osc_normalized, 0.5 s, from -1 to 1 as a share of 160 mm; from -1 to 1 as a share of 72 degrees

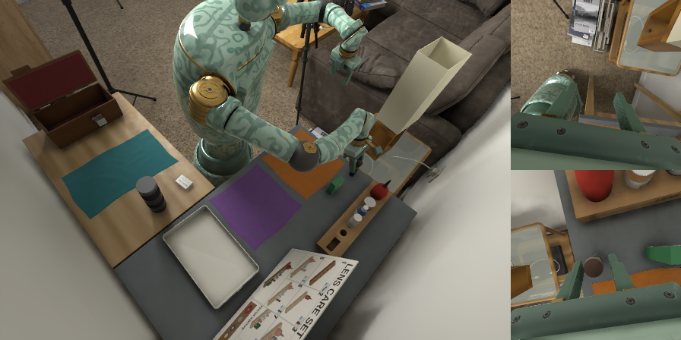R 598 -42 60, 32 -14 -94, -41 -91 0, 41. L 422 281 178, 5 9 -99, 89 -45 0, 60. Base. Camera 394 -741 935, -15 51 -85, 93 37 6

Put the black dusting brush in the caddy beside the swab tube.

[0.032, -0.015, -0.098, -0.001, 0.003, -0.001, 0.66, 0.000, 0.000, 0.000, 0.000, 0.000, 0.000, -0.09, 0.000, 0.000, 0.000]
